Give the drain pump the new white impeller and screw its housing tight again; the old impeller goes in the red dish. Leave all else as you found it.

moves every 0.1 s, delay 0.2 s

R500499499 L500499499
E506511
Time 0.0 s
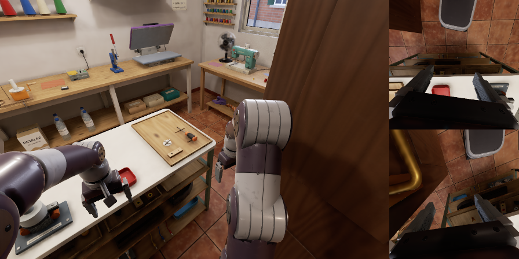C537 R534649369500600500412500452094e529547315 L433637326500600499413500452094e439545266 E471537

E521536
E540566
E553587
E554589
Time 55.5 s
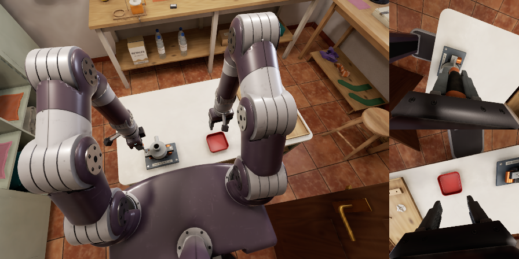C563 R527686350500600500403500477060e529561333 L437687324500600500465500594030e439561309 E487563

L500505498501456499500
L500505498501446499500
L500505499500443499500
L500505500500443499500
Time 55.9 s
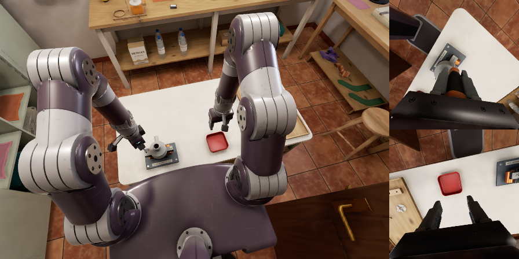C563 R527687350500600500403500477060e529561334 L437688325500600501429500570030e438562310 E487563

L500505499500443500500e500503504
L500505499500443500500e501505503
Re500500499 L500505499500443499500e500504508
L500505499500443499500
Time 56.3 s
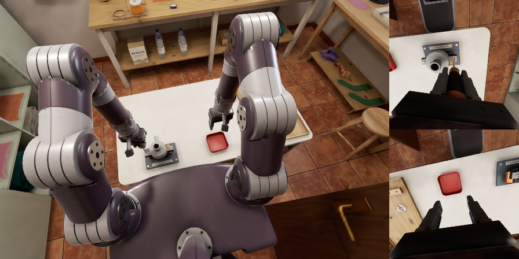C563 R527686350500600500403500477060e528561334 L437687324500600500400500494030e438561311 E487563

L500505500499444499500
L500505500500443500500
L500505500500443500500
L499505500500443499500
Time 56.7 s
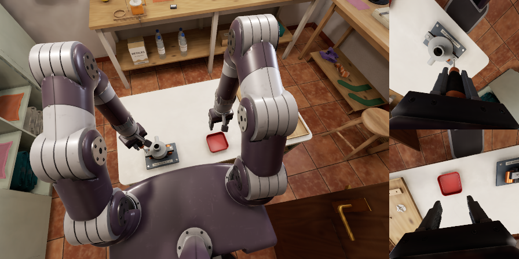C563 R527687350500600500403500477060e529562334 L437688325500600501437501422030e438562314 E487563

L499505500500443499500
L499505500500443499500
L499505500500443499500
L499505500499443499500
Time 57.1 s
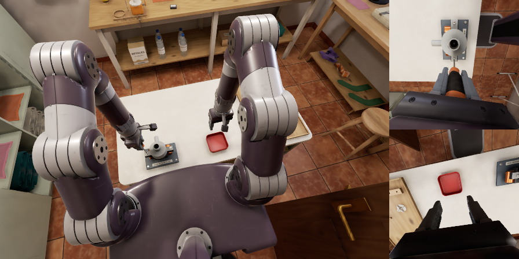C563 R527687350500600500403500477060e529562334 L437688325500600501517501401030e438562314 E487563

L499505500499443499500
L499505499500444500500
L499503499500448500500
L499499499500466500500
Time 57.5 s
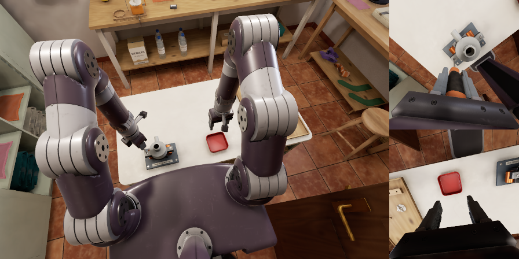C563 R527687350500600500403500477060e529562333 L437688325500600501585501447030e438562314 E487563

L499495498500489500500
L500494497500505500500
L500495497500515500500
L501498499500519500500
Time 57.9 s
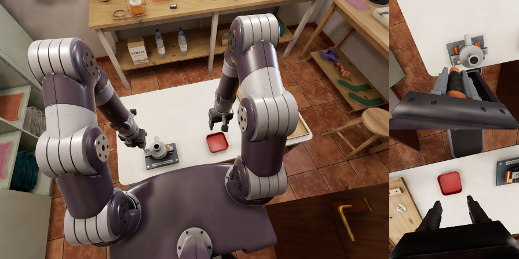C563 R527687350500600500403500477060e529561333 L437687324500600501598500482030e439561314 E487563

L501499500500519501500
L500499499500519501500
L500499499500520500500
L500500499500532500500
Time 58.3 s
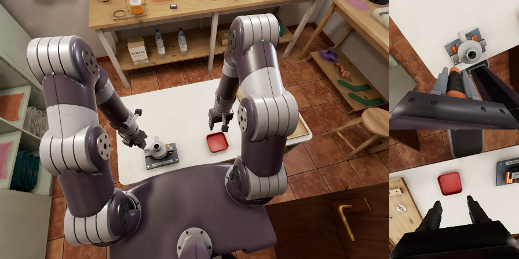C563 R527687350500600500403500477060e529561333 L437686324499600501590501456030e439560314 E487563

L500500498500548500500
L500499498500556501500
L500499498500558501500
L501500498499558500500
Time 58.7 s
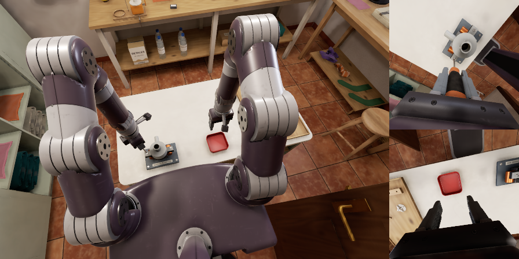C563 R527687350500600500403500477060e529561333 L437686324500600501551501414030e439560314 E487563

L500500498499558500500
L500500497500554501500
L500500497500550501500
L500500498500542500500
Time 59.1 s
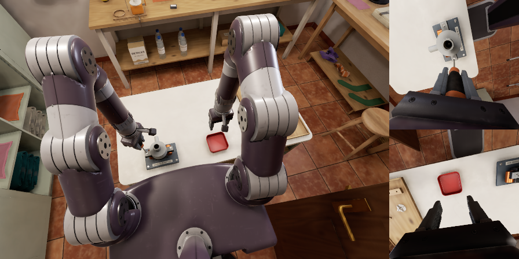C563 R527687350500600500403500477060e529561333 L437686324500600500467501406030e438560314 E487563

L500500498500531500500
L500500498500521500500
L500499499500517500500
L500499499500516500500
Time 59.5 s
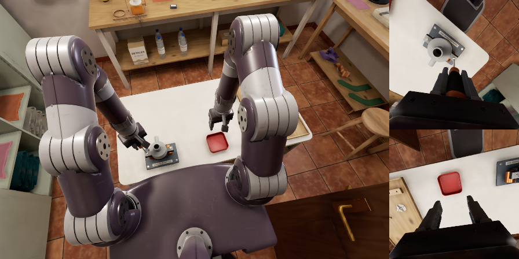C563 R527687350500600500403500477060e529561333 L437686324500600500419500441030e438560314 E487563

L500499499500517500500
L500499499500517500500
L500499499500526500500
L500500498500543501500
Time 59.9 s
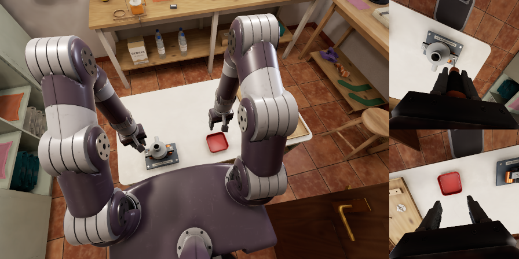C563 R527687350500600500403500477060e529561333 L437686324500600500408500460030e438560314 E487563

L500500498500555501500
L500499499500558501500
L499499500500559500500
L499499500500559500500
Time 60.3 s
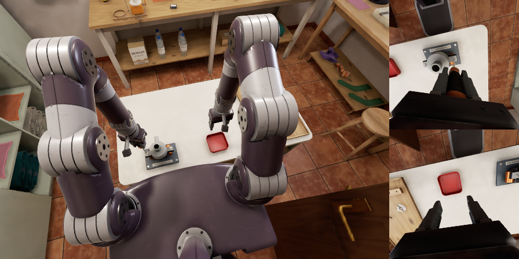C563 R527687350500600500403500477060e529561333 L437686324500600500403500525030e439560314 E487563

L500499500500558500500
L500499499500559501500
L500499499500559501500
L500499499500559501500
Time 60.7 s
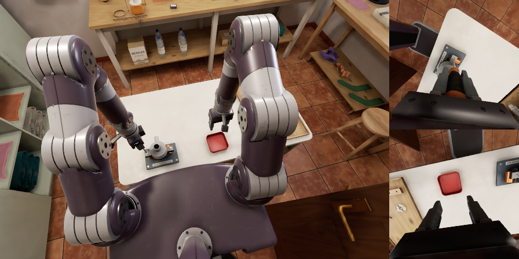C563 R527687350500600500403500477060e529561333 L437687324500600500459500591030e438560314 E487563

L500499499500545500500
L500499499500522500500
hold
hold
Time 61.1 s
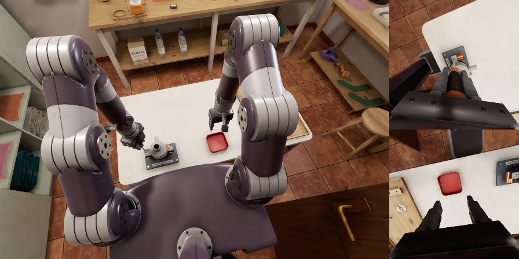C563 R527687350500600500403500477060e529561333 L437686324500600500531500595030e438560314 E487563

hold
L500499498500500500500
L500500498
L501502499
L502506499500496500500
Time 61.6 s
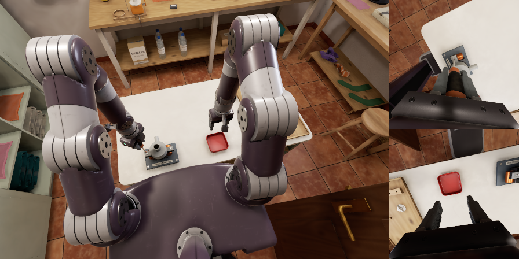C563 R527687350500600500403500477060e529561333 L437686324499600500533500595030e439560314 E487563

L501507498500475500500
L500506497501453500500
L500505497501443500500
L500505498500440499500
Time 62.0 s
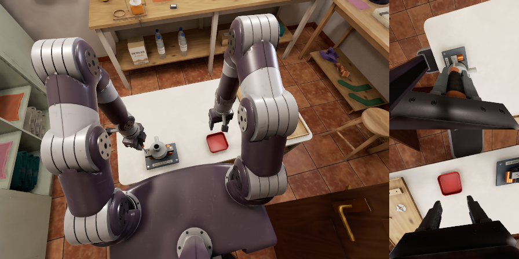C563 R527687350500600500403500477060e529562333 L437688324499600500498500600030e439562315 E487563

L499505498500441498500
L500505498500440498500
L500505498500440499500
L501505498499440499500
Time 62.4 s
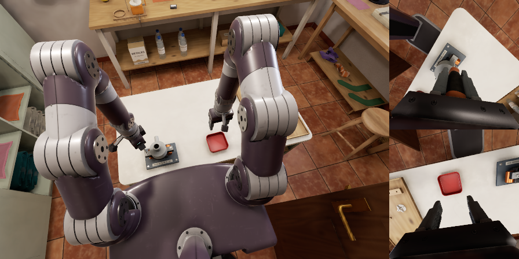C563 R527687350500600500403500477060e529562334 L437688324500600501428499570030e439562314 E487563

L500505498500440499500
L500505497501441499500
L501505497500441499500
L501505498499441499500
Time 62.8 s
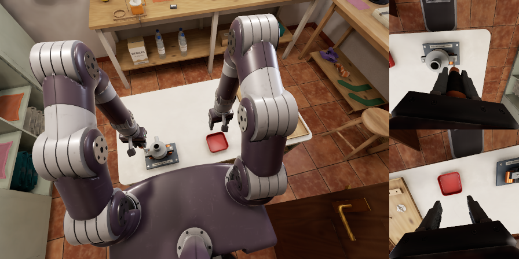C563 R527687350500600500403500477060e529562334 L437688325500600501401500488030e439562314 E487563

L501505499499440499500
L500505499499440498500
L500505499499440497500
L500505499499440497500
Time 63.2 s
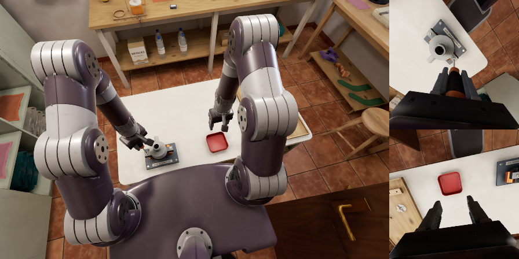C563 R527687350500600500403500477060e528562334 L437688324499600502446501416030e439561314 E487563

L500505499499441498500
L501505499499440498500
L501505499500439498500
L500505499500439498500
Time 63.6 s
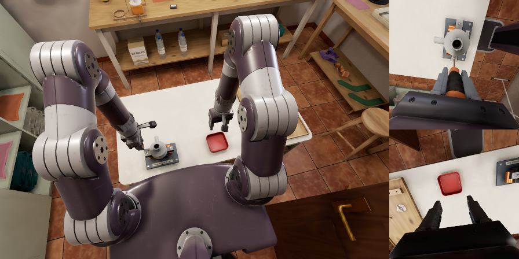C563 R527687350500600500403500477060e529562334 L438688325499600501531502405030e439561314 E487563

L500505500500440498500
L500504500499444498500
L500499500499465499500
L500494499500491499500
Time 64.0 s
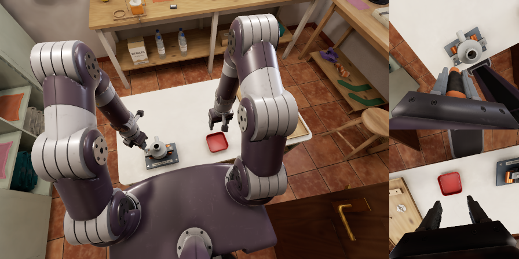C563 R527687350500600500403500477060e529562334 L437688325499600502593502464030e439562314 E487563

L500493498500522500500
L501495497500547500500
L501499498500557501500
L500500498500559501500
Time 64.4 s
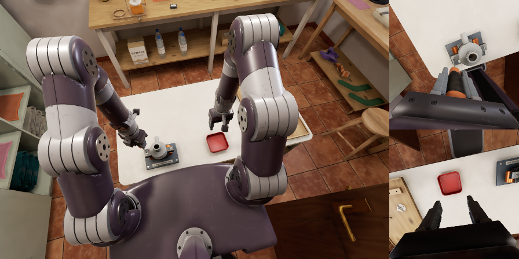C563 R527687350500600500403500477060e529561333 L438686324500600501587501450030e439559314 E487563

L500500499500558500500
L500500498499558500500
L500499498500558501500
L500499498500558501500
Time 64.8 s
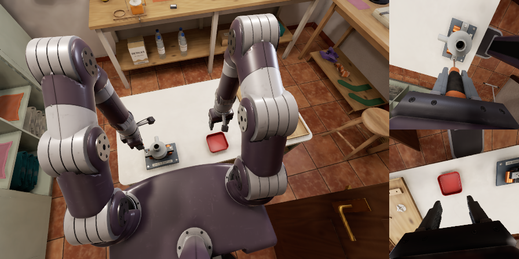C563 R527687350500600500403500477060e529561333 L438686324500600501527501404030e439560314 E487563

L501500498500558500500
L500500497499559500500
L500500498500559501500
L500500498500559501500
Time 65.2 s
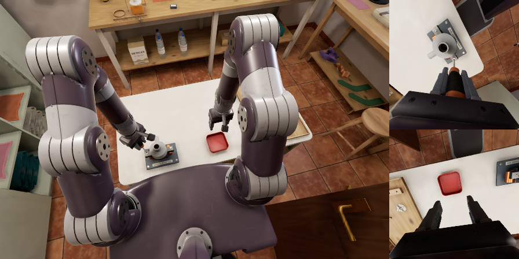C563 R527687350500600500403500477060e529561333 L438686324501600500443501418030e439559314 E487563

L500500498500559501500
L500500498500558501500
L500500498500559501500
L499499499500559501500
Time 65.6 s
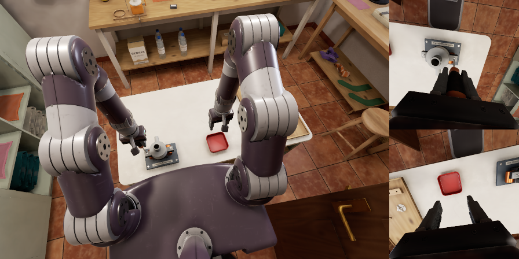C563 R527687350500600500403500477060e529561333 L438686324500600500400500504030e439560314 E487563

L499498500500559501500
L500499500500559501500
L500499500500558501500
L500499499500559501500
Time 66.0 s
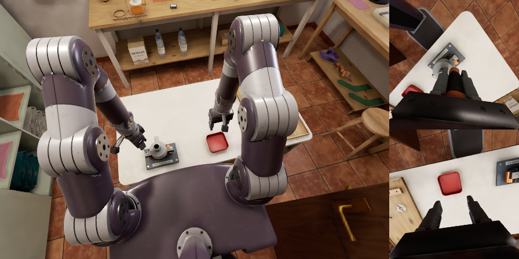C563 R527687350500600500403500477060e529561333 L438686324499600500431500573030e439560314 E487563

L500499499500559501500
L500499499500554501500
L500499499500534500500
hold
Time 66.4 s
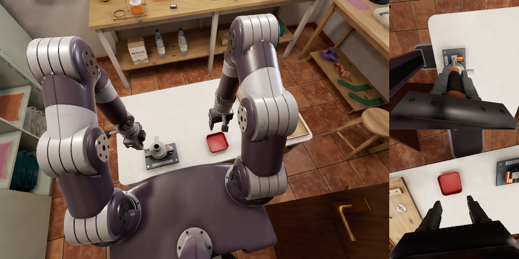C563 R527687350500600500403500477060e529561333 L438686324499600501512500599030e439560313 E487563

L500500499500501500500
hold
L500499498500500500500
hold
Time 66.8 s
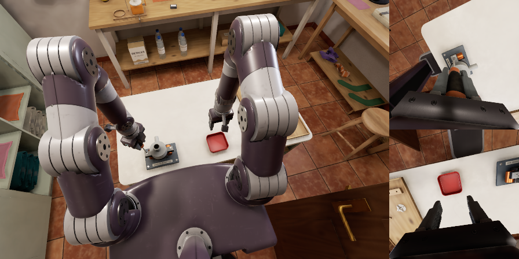C563 R527687350500600500403500477060e529561333 L438686324499600500532500595030e439560314 E487563

hold
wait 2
L500503499
L499506499500496499500
L499507499500476499500
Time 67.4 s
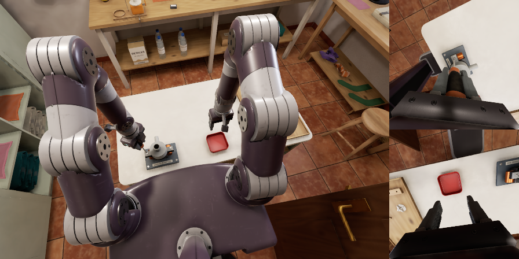C563 R527687350500600500403500477060e529561333 L437686324499600500532500595030e439560314 E487563

L500506498500453500500
L500505498500443500500
L500505498500441499500
L499505499500441499500
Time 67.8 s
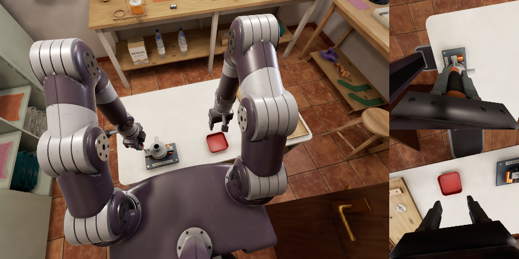C563 R527687350500600500403500477060e529562334 L437688325500600501498499600030e438562315 E487563

L499505499500440499500
L499505499500439499500
Re500500501 L500505499500441499500e500507497
L500505499500440499500e501507497
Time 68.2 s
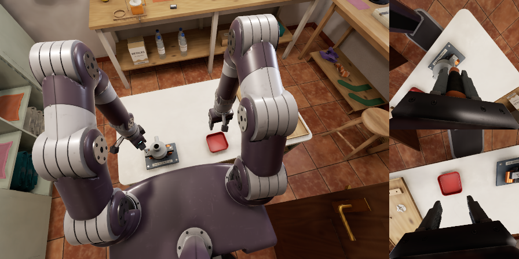C563 R527687350500600500403500477060e529562334 L437688324500600501421499561030e438561314 E487563

L500505499500441499500
L500505498500440499500
L500505499500440500500
L501505499500440500500
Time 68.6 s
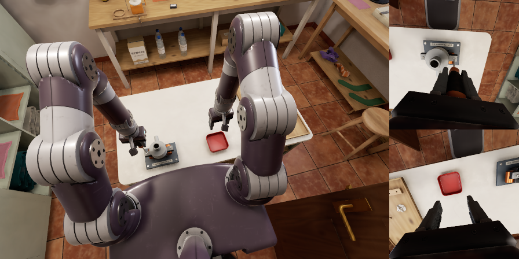C563 R527686350500600500403500477060e529561334 L437687325500600501402500478030e439561312 E487563

L501505499500440500500
L500505500499440499500e500505503
L499505500499440498500e499505504
L499505500499441498500e498505503
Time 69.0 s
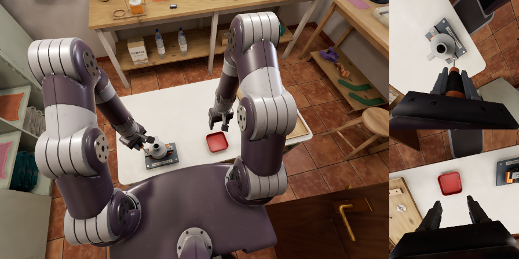C563 R526686350500600500403500477060e528561334 L437687324499600502455501411030e438560314 E487563

L499505500500441498500e498505504
L500505499500440499500e499505503
L500505499500440499500e499505504
L500505499500441499500e499505504
